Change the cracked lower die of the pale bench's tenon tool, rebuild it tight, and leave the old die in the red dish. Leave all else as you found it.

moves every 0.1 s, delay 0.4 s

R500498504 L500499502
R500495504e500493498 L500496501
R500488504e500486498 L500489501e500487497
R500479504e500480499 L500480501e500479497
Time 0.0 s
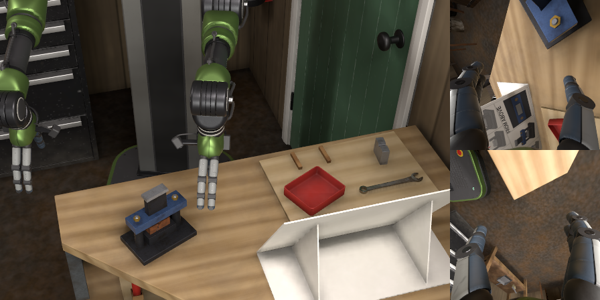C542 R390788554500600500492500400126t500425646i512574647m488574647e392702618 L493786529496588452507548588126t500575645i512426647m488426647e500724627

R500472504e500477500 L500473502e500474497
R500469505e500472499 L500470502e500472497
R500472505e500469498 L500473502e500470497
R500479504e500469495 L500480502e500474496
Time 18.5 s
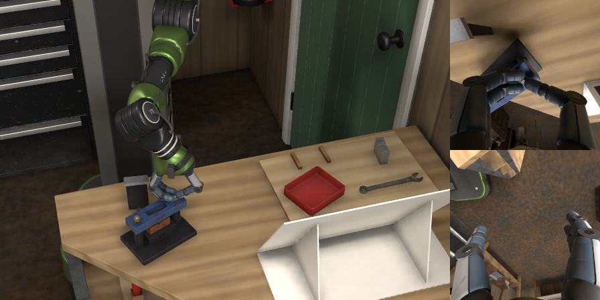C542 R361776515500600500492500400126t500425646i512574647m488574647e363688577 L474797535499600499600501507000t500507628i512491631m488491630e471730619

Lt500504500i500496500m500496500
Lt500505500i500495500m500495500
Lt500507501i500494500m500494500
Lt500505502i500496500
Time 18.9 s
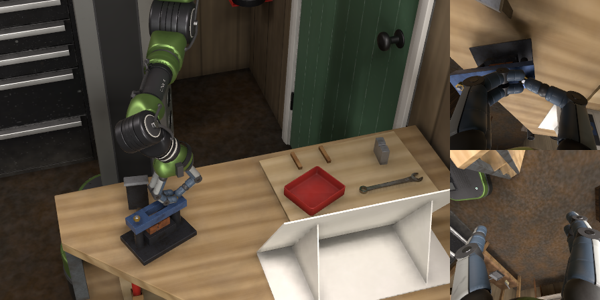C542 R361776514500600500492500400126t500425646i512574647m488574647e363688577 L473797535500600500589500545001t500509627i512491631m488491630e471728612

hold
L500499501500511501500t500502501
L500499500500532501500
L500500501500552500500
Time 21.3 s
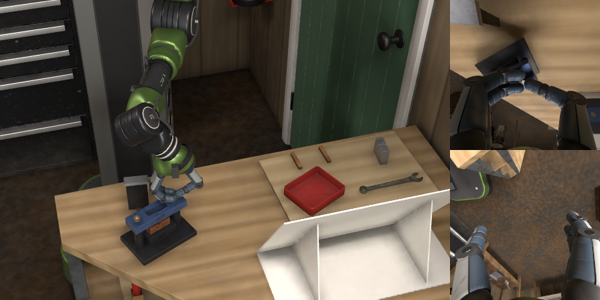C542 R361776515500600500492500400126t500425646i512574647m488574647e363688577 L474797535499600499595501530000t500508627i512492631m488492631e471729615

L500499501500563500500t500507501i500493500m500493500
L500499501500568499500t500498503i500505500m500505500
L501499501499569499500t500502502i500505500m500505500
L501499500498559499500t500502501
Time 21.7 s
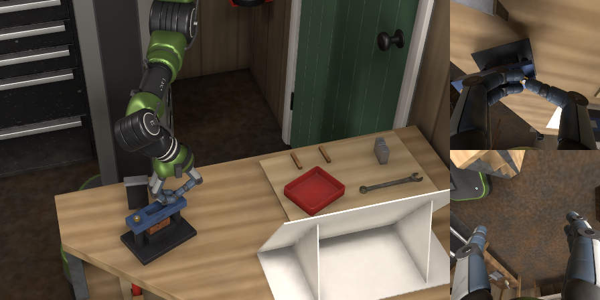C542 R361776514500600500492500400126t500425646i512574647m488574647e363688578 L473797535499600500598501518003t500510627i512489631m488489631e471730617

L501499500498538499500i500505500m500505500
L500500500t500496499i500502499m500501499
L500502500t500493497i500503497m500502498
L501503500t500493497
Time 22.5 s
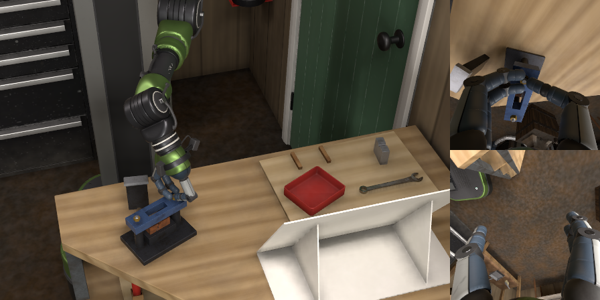C542 R361776515500600500492500400126t500425646i512574647m488574647e363688577 L473797535500600500573500432000t500509627i512491631m488493630e474734632

L501502502501435500500t500496498i500506497m500505498
L500502502501431500500
L500502502501429499500
L500501502501439499500t500497499i500504498m500503498
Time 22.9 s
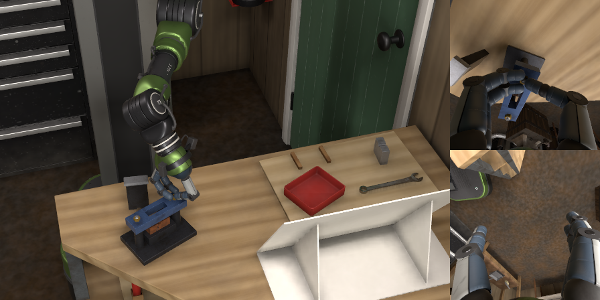C542 R361776515500600500492500400126t500425646i512574647m488574647e363688577 L473797535499600500589500454000t500508627i512491631m488492630e473733628

L501500502501460499500t500499500i500500499m500499500
L501499502501491499500t500501500i500498500m500498500
L501499501500524500500t500503500i500497500m500497500
L500499501500549500500t500504500i500496500m500496500
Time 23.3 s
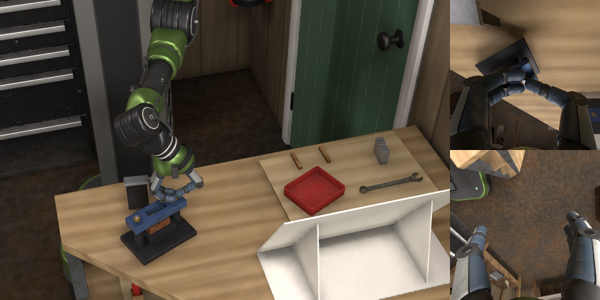C542 R361776514500600500492500400126t500425646i512574647m488574647e363688577 L473797535499600499595501530000t500509627i512492631m488493630e471729615

L500499501500563500500t500507501i500494500m500493500
L500499501499568499500t500504503i500505500m500504501
L501499501499569499500t500503503i500505500m500504501
L501499500499559499500t500502502
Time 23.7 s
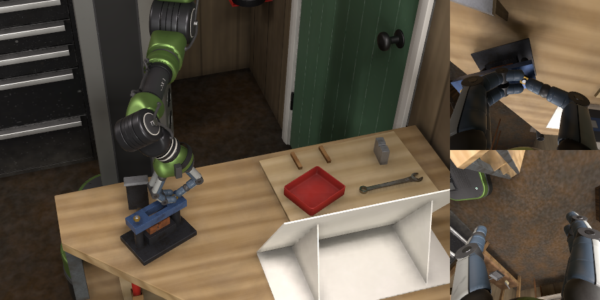C542 R361776514500600500492500400126t500425646i512574647m488574647e363688578 L473797535499600500598501518004t500511626i512489631m488490630e471730617

L501498500499538499500i500505500m500505500
L501499500t500498499i500501499m500502499
L500501500t500494497i500504497m500504497
L501503500t500490494i500507495m500506495
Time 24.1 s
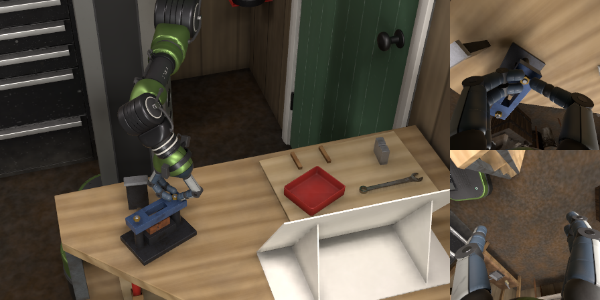C542 R361776514500600500492500400126t500425646i512574647m488574647e363688577 L473797535500600501583501444007t500516629i512492631m488492631e473734630

Lt500491495i500508495m500506496
L501502500499489501500i500508496m500506497
L501502501500468501500
L501502501500448500500
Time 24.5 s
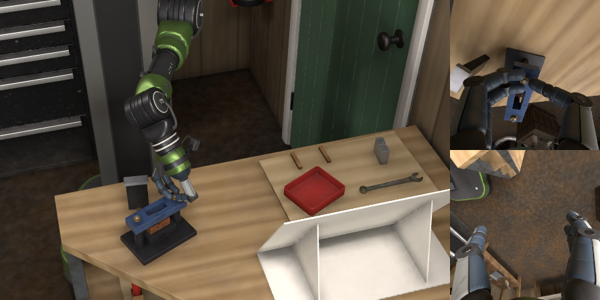C542 R361776515500600500492500400126t500425646i512574647m488574647e363688577 L473797535500600500573500431001t500511626i512492630m488494629e474734632

L501502501500435500500
L501502502500430500500
L501502502500429500500
L502501502501439499500t500497499i500504498m500503498
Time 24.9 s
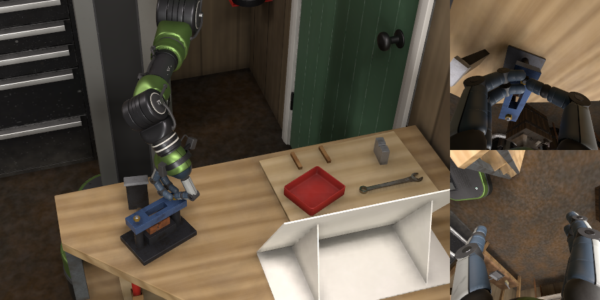C542 R361776515500600500492500400126t500425646i512574647m488574647e363688577 L473797535499600500589501454000t500510626i512492630m488494629e473733628

L502499502502460499500t500499500i500501500m500501500
Lt500501500i500498500m500498500
Lt500503500i500497500m500497500
Lt500505500i500496500m500496500
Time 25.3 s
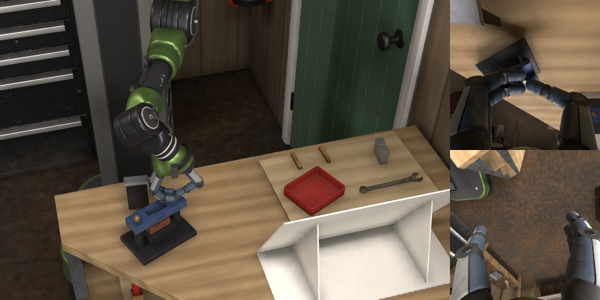C542 R361776514500600500492500400126t500425646i512574647m488574647e363688577 L473797535499600499595501530000t500510626i512493630m488494629e471729615

L501498502i500496500m500496500
Lt500501501i500494500m500494500
Lt500501503m500494501
L500499501500502500500t500502503
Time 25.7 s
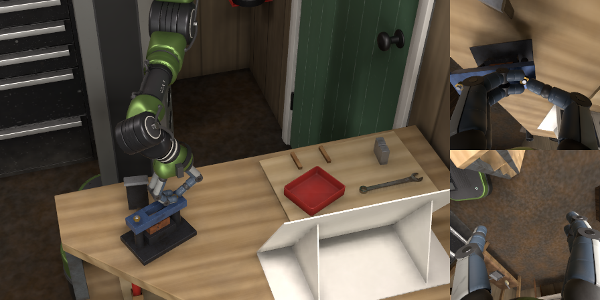C542 R361776514500600500492500400126t500425646i512574647m488574647e363688578 L473797535500600500589500545004t500512626i512490630m488492629e471728612

L500500500499518500500
L500500500499539500500t500502501
L500500501500555500500
L500498501500562499500
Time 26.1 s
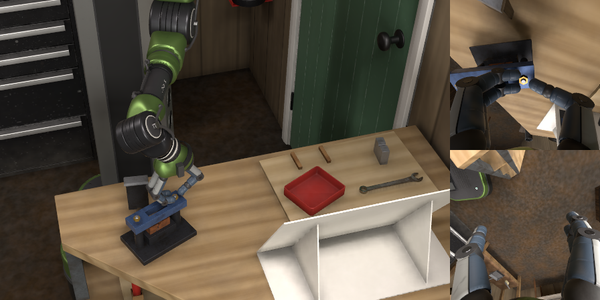C542 R361776514500600500492500400126t500425646i512574647m488574647e363688578 L474797535500600500589500545013t500515628i512485630m488485630e471728612

L500498501499564499500
L500499500499564500500
L500499500499564500500
L500499500499564500500t500497500i500503500m500503500
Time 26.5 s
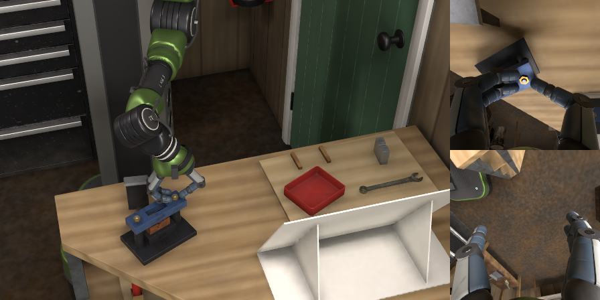C542 R361776514500600500492500400126t500425646i512574647m488574647e363688578 L473797535499600501600501493015t500517629i512484630m488485630e472731621

L500499500498564500500t500496500i500505500m500505500
L500499500498561500500t500496500
L500499499498545500500t500496500i500505500m500505500
L500499499498525500500t500496500i500505500m500505500
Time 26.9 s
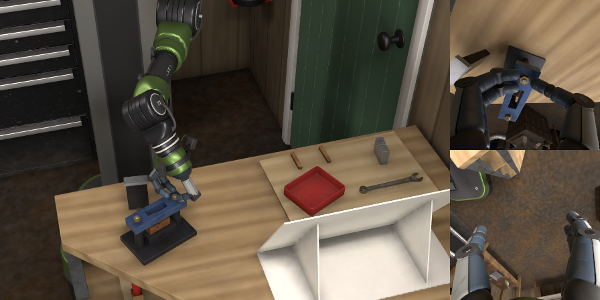C542 R361776514500600500492500400126t500425646i512574647m488574647e363688577 L473797535500600502568501427014t500516629i512485630m488485630e474734633

L500500500t500496500i500505500m500505500
L500502501t500496500i500505500m500500499
L500503501t500499500i500501499m500501499
L500503501500498501500t500497497i500504497m500504497
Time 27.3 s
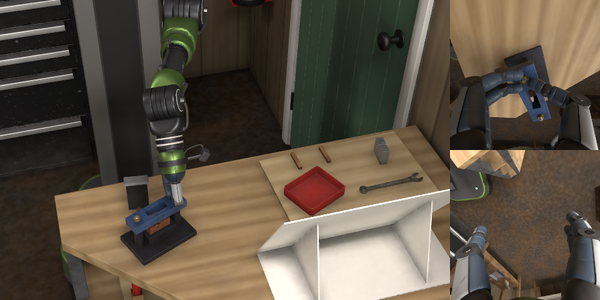C542 R361776514500600500492500400126t500425646i512574647m488574647e363688577 L473797535501600500518500402003t500511629i512490631m488491631e476735638

L501503501501482501500t500493495i500507496m500508496
L501502501501462501500t500492495i500508496m500509496
L501502501501446500500i500507496m500508496
L501502501500438500500t500493496
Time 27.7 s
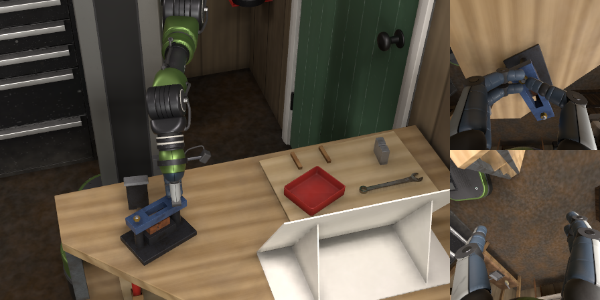C542 R361776515500600500492500400126t500425646i512574647m488574647e363688577 L473797535500600499516499401001t500509629i512491631m488491630e476735639

L501502502500435499500
L501502502500435499500
L501502502500434499500
L500503502500434499500
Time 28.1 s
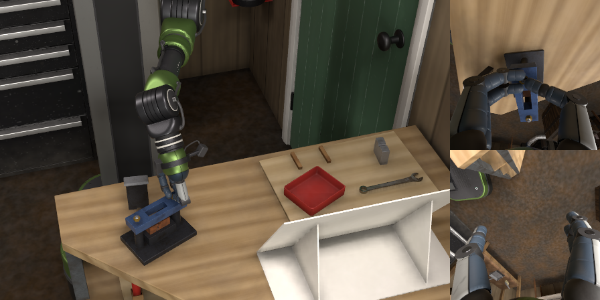C542 R361776515500600500492500400126t500425646i512574647m488574647e363688577 L473797535499600501562501421000t500508627i512492630m488491630e475734634

L500503502500434499500
L500502502501436499500t500494497m500507496
L500501502501451499500t500497499i500503499m500503499
L500499502t500501500i500499500m500499500
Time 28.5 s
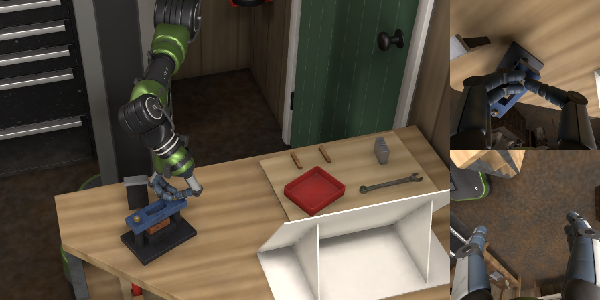C542 R361776515500600500492500400126t500425646i512574647m488574647e363688577 L474797535499600500599501485000t500508627i512492630m488491630e472732623

L500499501501505499500t500502500i500498500m500498500
L500499500500533499500t500503500i500496500m500496500
L501499500500552499500t500504500i500495500m500495500
L501499501500561499500t500507502i500494500m500494500
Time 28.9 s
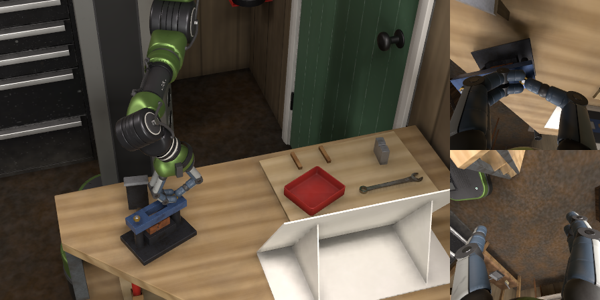C542 R361776514500600500492500400126t500425646i512574647m488574647e363688577 L474797535499600499591501542000t500508627i512492630m488491630e471728613

L501499501500563499500t500508502m500496500
L500499501499564500500t500504502
L500499500499564500500
L500499500499564500500t500499501i500502500m500502500
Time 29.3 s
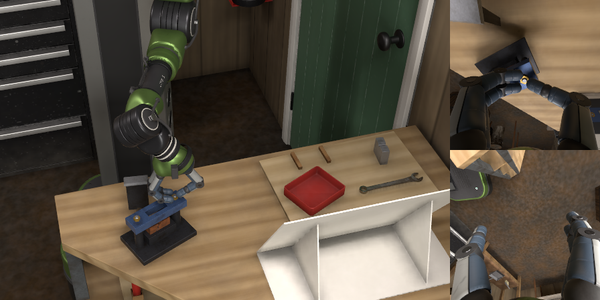C542 R361776514500600500492500400126t500425646i512574647m488574647e363688578 L473797535499600500600501495009t500513627i512487630m488486630e472731621

L500499500498564500500t500496500i500505500m500505500
L500499500498563500500t500496500
L500499500498547500500t500495500i500505500m500505500
L501499500498527500500t500496500i500505500m500505500
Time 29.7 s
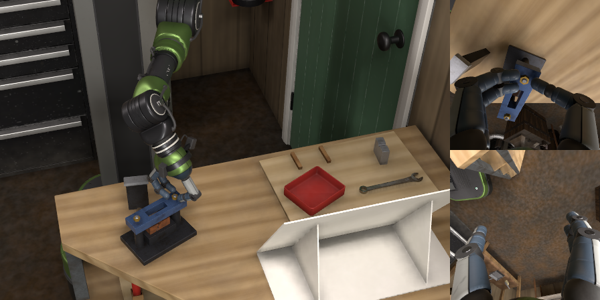C542 R361776514500600500492500400126t500425646i512574647m488574647e363688577 L473797535499600502570502428015t500517629i512485630m488485630e474734632

L501500500t500496500i500500501m500505500
L500502501t500495500i500499500m500501500
L500503501t500498499i500502499m500502499
L500503501500498500500t500498498i500504498
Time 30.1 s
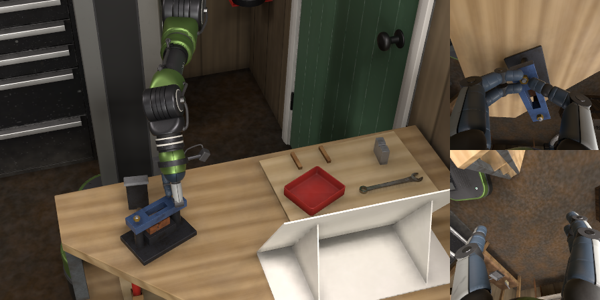C542 R361776514500600500492500400126t500425646i512574647m488574647e363688577 L473797535500600500518500402004t500512629i512490631m488490631e476735638

L501503502500484500500t500498498i500505499m500504499
L501503502501464500500
L501503502501448501500m500503499
L501503501500439500500
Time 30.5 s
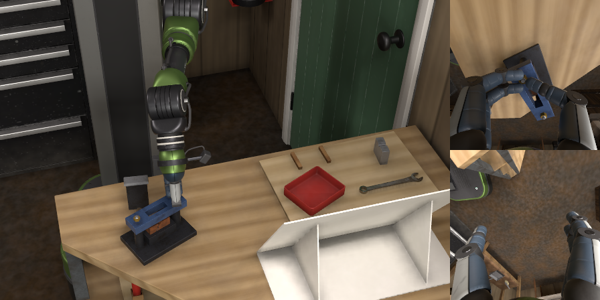C542 R361776515500600500492500400126t500425646i512574647m488574647e363688577 L473797534500600499516499401002t500510629i512490630m488491630e476735639

L501503501500436500500
L501503501500434499500
L501503502500434499500
L501503502501434499500
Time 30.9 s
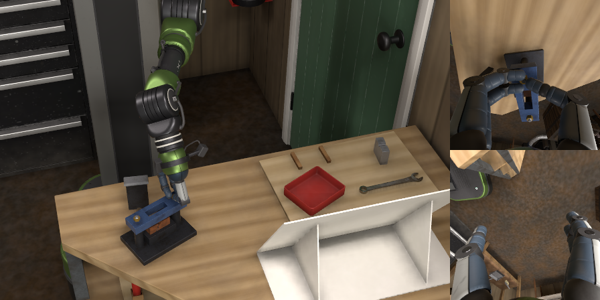C542 R361776515500600500492500400126t500425646i512574647m488574647e363688577 L473797535499600500560501420000t500509628i512492630m488492630e475734634

L501503502501434499500
L500503502501435499500
L501502502501449499500t500499500i500501499m500501499
L501500502501469499500t500503501i500497500m500497500
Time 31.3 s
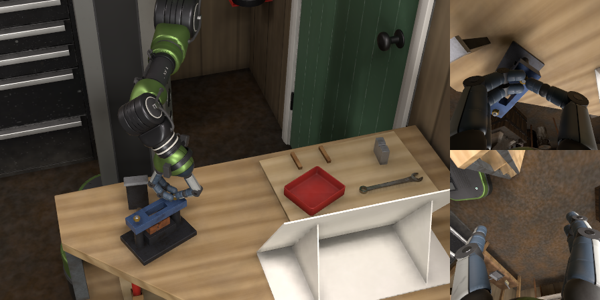C542 R361776515500600500492500400126t500425646i512574647m488574647e363688577 L473797535499600499599501483000t500509628i512492630m488492630e472732623

Lt500507502i500493501m500493501
Lt500507502i500492501m500492501
L500499501t500506502i500493501
Li500497500
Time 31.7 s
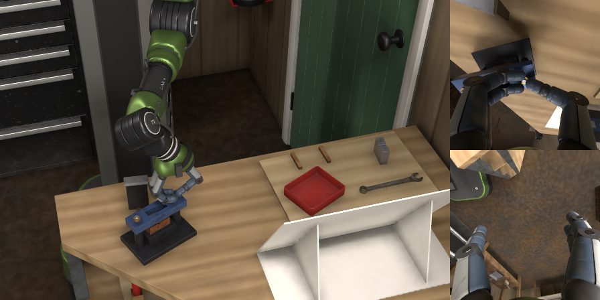C542 R361776514500600500492500400126t500425646i512574647m488574647e363688577 L474797535499600499591501542001t500510627i512492630m488492630e471728613

Lt500501500m500499500
hold
L501499501500506500500
L501499501500522500500
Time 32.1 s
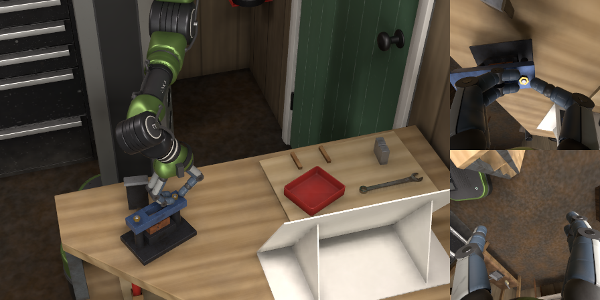C542 R361776514500600500492500400126t500425646i512574647m488574647e363688578 L473797535500600500589500546016t500517630i512484631m488484631e471728612

L500500500500540500500
L500500501500551500500
L500499501499556500500
L500498501499557499500
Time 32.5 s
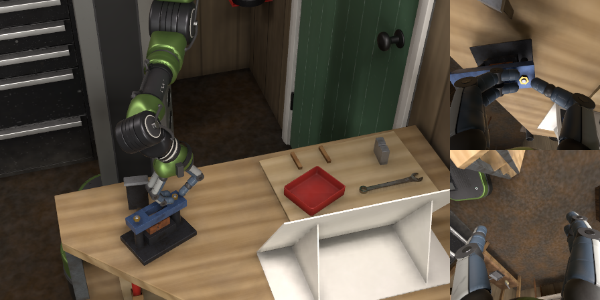C542 R361776514500600500492500400126t500425646i512574647m488574647e363688578 L474797535500600500592500538016t500517630i512484631m488484631e471728614

L500499500499557499500
L500499500499557499500
L500499500499557500500t500495500i500505500m500505500
L500499500499557500500
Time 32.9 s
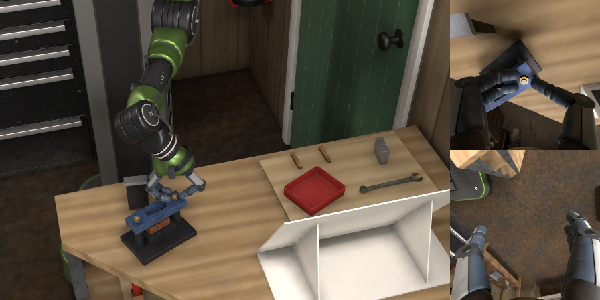C542 R361776514500600500492500400126t500425646i512574647m488574647e363688578 L473797535499600501597501477016t500517629i512484631m488484631e472732624

L500499500499551500500t500495500i500505500m500505500
L501499500498535500500t500495500i500505500m500505500
Lt500495500i500505500m500505500
L501501501t500499500i500505500m500505500
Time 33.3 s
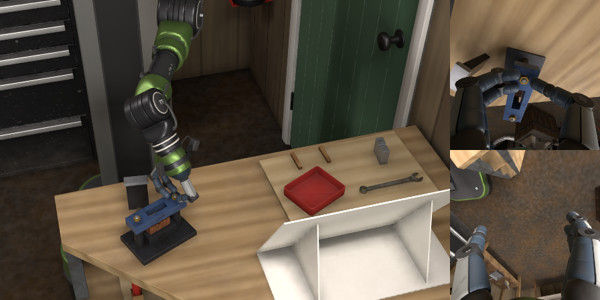C542 R361776514500600500492500400126t500425646i512574647m488574647e363688577 L473797535500600501562501422009t500514630i512487631m488487631e475734634

L500503501t500499499i500501499m500501499
Lt500495496i500504497m500504497
L500503501500494500500t500491494i500506496m500506496
L501502501501478500500t500490494i500508496m500507496
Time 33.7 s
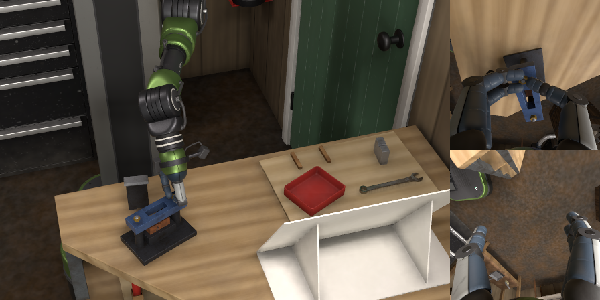C542 R361776514500600500492500400126t500425646i512574647m488574647e363688577 L473797535500600500535500406002t500510630i512491631m488491632e476735637

L501502501501460500500t500492496m500508496
L501502502501448500500t500494497i500508495m500508495
L501502502500443500500
L501502502500442500500t500494498
